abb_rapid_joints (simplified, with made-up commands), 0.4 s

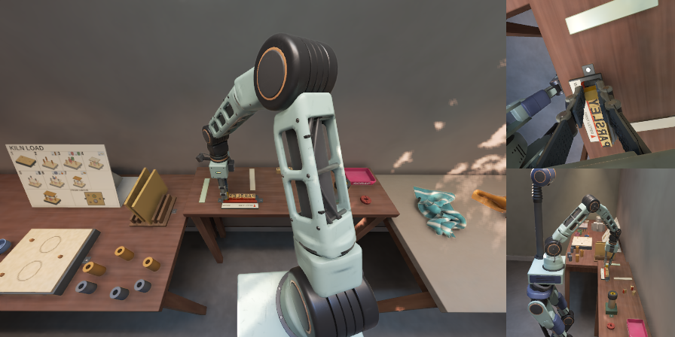R joints -11 36 22 104 -11 49 -49, 426 228 59, -13 1 -99, 99 -7 -13, 21. Torso joints 383. Base. Camera 0 130 659, 68 -4 -73, -6 -100 0
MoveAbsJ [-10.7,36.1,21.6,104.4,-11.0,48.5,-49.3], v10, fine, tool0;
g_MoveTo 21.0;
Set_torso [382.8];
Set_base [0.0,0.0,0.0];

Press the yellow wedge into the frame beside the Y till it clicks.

MoveAbsJ [-10.6,36.8,21.3,104.0,-11.2,48.3,-49.4], v20, fine, tool0;
g_MoveTo 0.0;
Set_base [-0.1,0.0,0.0];
